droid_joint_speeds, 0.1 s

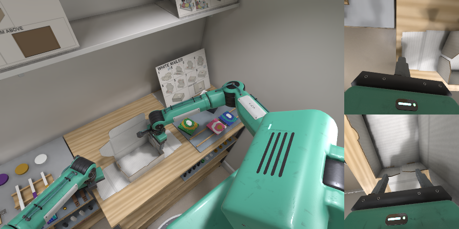R joints 76 28 -102 96 74 -74 -22, 557 -94 897, 2 -1 -100, 100 6 2, 78. L joints 68 52 -95 106 67 -73 54, 525 271 881, 3 3 -100, -8 -100 -3, 0. Torso joints 748. Base. Camera 112 206 1799, 48 -42 -77, -58 -81 8

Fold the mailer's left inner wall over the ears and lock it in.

[0.00, 0.00, 0.00, 0.00, 0.00, 0.00, 0.00, 0.28, -0.26, -0.10, 0.04, -0.50, 0.08, 0.24, 0.06, 1.00, 0.001, 0.000, 0.000, 0.00]
